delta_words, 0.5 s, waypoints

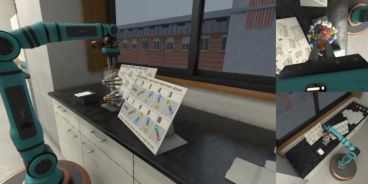R -175 132 1047, 0 100 0, -73 0 -69, 24. Base. Camera 1231, 0 28 96, 100 1 0

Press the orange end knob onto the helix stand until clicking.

R down 20 cw 1 close 10 B500500500
